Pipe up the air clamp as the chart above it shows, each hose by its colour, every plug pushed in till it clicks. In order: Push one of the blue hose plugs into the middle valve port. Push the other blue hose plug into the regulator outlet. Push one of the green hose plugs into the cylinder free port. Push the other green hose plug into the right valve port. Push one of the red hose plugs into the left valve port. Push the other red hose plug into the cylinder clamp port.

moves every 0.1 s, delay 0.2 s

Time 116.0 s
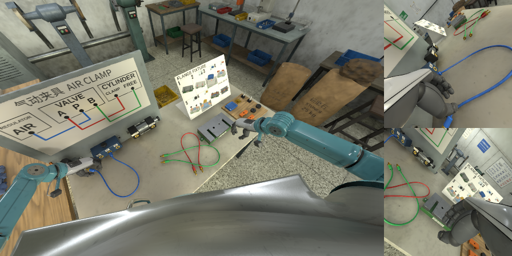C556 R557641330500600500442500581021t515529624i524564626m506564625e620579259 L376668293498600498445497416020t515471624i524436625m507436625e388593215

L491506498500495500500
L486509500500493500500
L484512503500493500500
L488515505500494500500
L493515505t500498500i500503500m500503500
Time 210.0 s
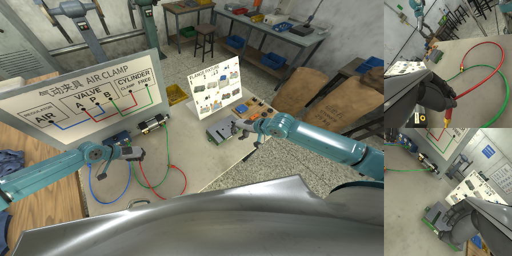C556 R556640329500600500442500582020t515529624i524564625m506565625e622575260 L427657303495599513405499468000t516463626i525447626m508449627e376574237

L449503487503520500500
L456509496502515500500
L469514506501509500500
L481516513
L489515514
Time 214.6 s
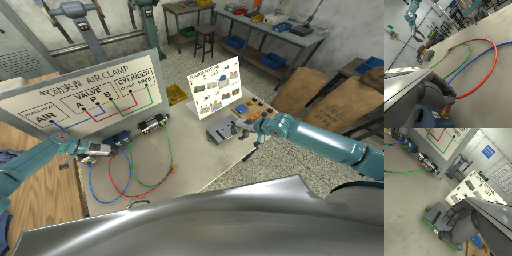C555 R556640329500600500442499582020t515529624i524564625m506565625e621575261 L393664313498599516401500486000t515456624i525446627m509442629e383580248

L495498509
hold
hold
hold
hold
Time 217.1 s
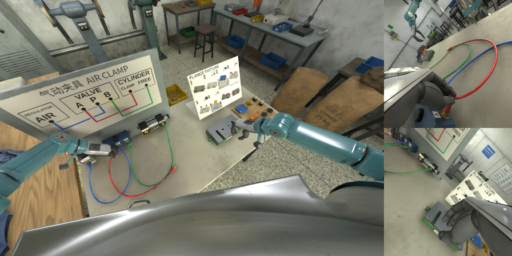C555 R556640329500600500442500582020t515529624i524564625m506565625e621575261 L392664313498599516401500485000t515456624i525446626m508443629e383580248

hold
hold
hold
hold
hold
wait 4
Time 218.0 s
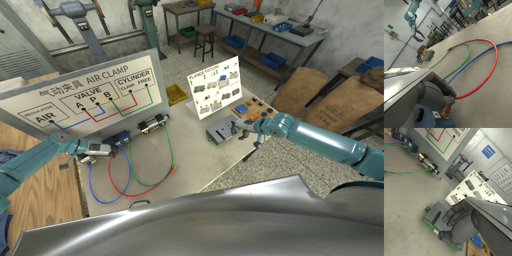C555 R556640329500600500442500582020t515529624i524564625m506565625e621575261 L392664313498599516401500485000t515456624i525446626m508443629e383580248

hold
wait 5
L499499505
L501499501
L502499499e494495495
L503499498t502488496
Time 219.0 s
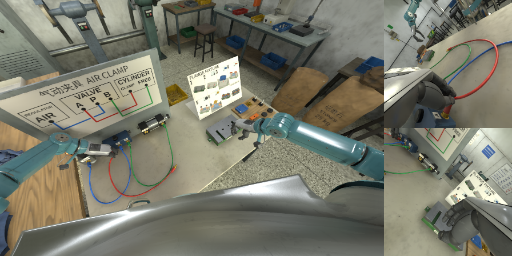C555 R556640329500600500442500582020t515529624i524564625m506565625e622575261 L393664312497599517401500485000t515456624i525446626m508444629e382579246

L502499498t502494498i498504498m498508495
L501499498t501505499i499493500m499498496
L501499498t501512500i500488500m499490498
L501498499t501513500i500486500m500490498
L501493499i500492500m500492500
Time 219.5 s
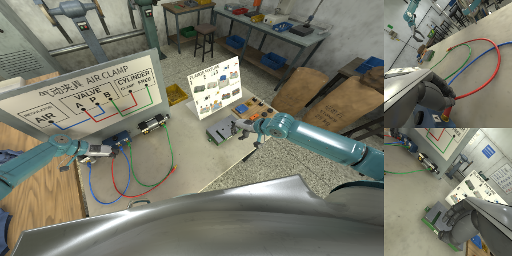C556 R556640329500600500442500582020t515529624i524564625m506565625e622575260 L394664311497598518401500485003t515461624i524443625m506443625e380578244

L501487499i500497500
L503482494498500499500t500501500
L508480489497500499500
L516482482495502499500
L524487478494504499500
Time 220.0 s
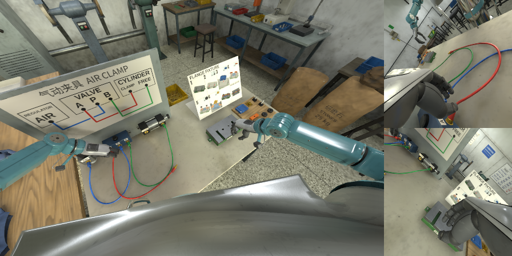C556 R556641329500600500442500582020t515529624i524564625m506565625e622575260 L396657308497599515401500484020t515471624i524435625m506435625e376573240

L536492477494509500500
L547495479495514500500
L555498482496517500500
L559500484497519500500e509507516
L560501484498520501500e512509521
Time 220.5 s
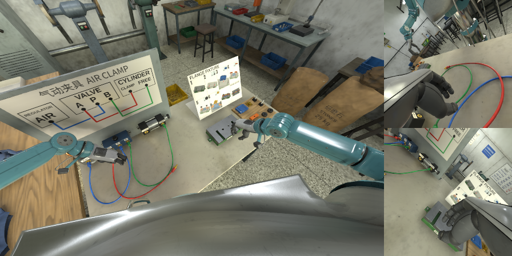C556 R556640329500600500442500582020t515529624i524564625m506565625e622575261 L416652297499600507400499503020t515471624i524435625m506435625e375572238

L559501484498521501500e516512524
L558501484497521501500
L557501485497520501500
L551501487498517501500
L542500490499514501500
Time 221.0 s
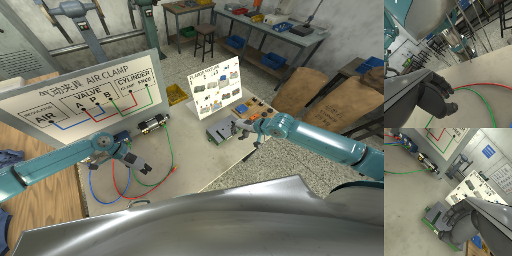C556 R556641329500600500442500582020t515529624i524564625m506565625e622575261 L447653289499600503408498539020t515471624i524435625m506435625e384578251

L529500492499510500500
L517500495499506500500
L507501498
hold
L501500500
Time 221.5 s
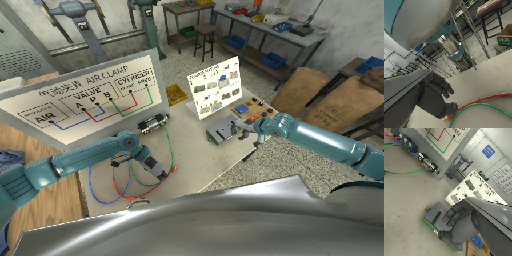C556 R556641329500600500442500582020t515529624i524564625m506565625e622575261 L461653285498600501416497554020t515471624i524435625m506435625e392582258

hold
B500500499
B501498489
B501495473
B501494462
L501500500 B501494464
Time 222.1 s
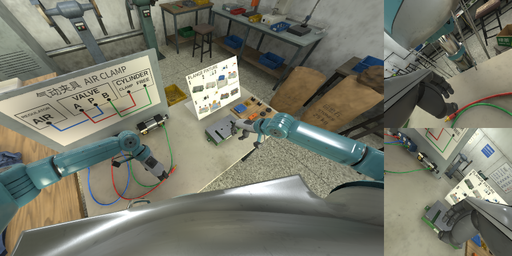C556 R557640329500600500442500582020t515529624i524564625m506565625e622575261 L461653285498600501416498554020t515471624i524435625m506435625e393583258

B501496478
hold
hold
hold
hold
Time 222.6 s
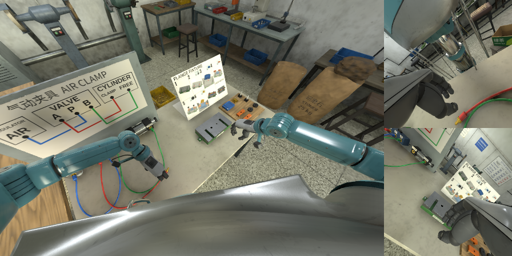C556 R557641329500600500442500582020t515529624i524564625m506565625e622575260 L461653285498600501416497554020t515471624i524435625m506435625e392583258

hold
hold
L500501500
L500507500
L500513500
L500516500
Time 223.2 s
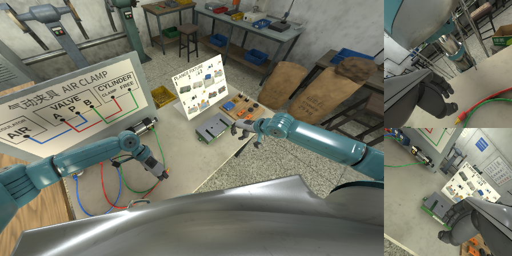C556 R556641329500600500442500582020t515529624i524564625m506565625e622575261 L461654285498600501416497554020t515471624i524435625m506435625e392583258

L501515500
L501509500
hold
hold
hold
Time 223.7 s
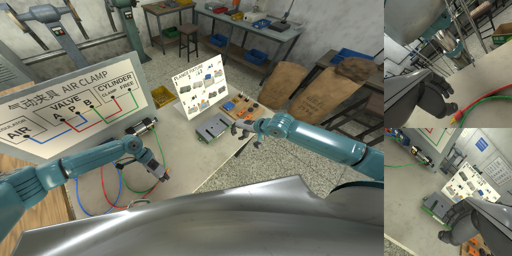C556 R556641329500600500442500582020t515529624i524564625m506565625e622575261 L461660285498600501416498554020t515471624i524435625m506435625e394585257

L500500500500501500500
hold
L500500500500500500500
hold
L500501501t500501500i500499500
L502502505500502500500
L505502511500504500500
L510503519500508500500
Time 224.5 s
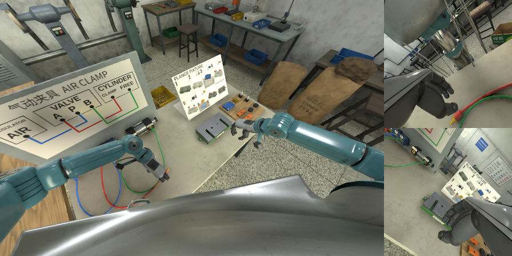C556 R556641329500600500442500582020t515529624i524564625m506565625e622575261 L461660285498600501416498554021t515471624i524435625m506435625e395586258

L512506524500510500500
L512511525500510500500
L511517521500508500500
L507524513501505500500
L502529504
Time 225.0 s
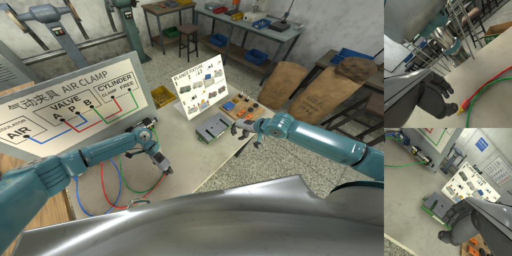C556 R556641329500600500442500582020t515529624i524564625m506565625e622575260 L466664296499600501425498566022t515472624i524434625m506435625e410588268

L499528499
L498522497
L496512493
L494504489
L492501486
